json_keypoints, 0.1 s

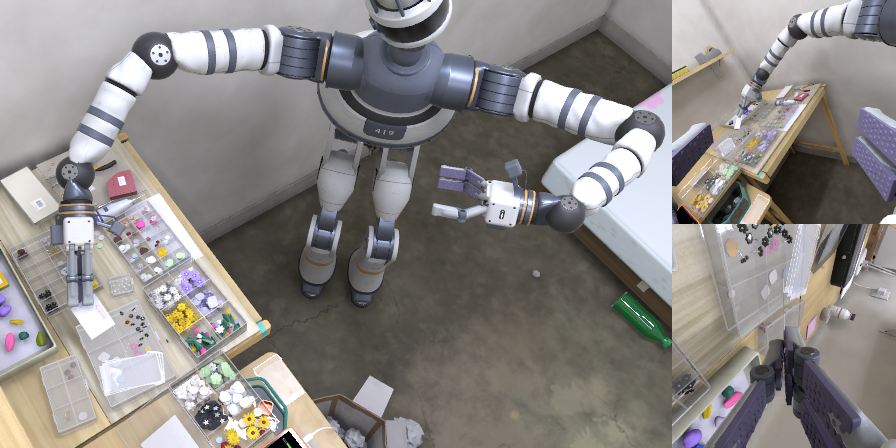R 587 -525 94, 84 22 -49, 40 36 84, 0. L 355 88 298, -11 -98 -15, -90 16 -41, 120. Camera 1114 -130 1285, -55 4 -83, -12 98 13
{"right": {"points": [486.0, -552.0, 153.8, 582.7, -529.0, 85.9, 590.8, -521.7, 102.9]}, "left": {"points": [368.4, 206.0, 316.5, 292.7, 99.5, 269.3, 418.0, 76.6, 327.3]}}

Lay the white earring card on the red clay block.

{"right": {"points": [494.4, -545.5, 184.2, 580.4, -545.0, 100.0, 592.7, -539.8, 114.9]}, "left": {"points": [368.5, 206.3, 316.4, 292.8, 99.8, 269.1, 418.1, 77.0, 327.1]}}
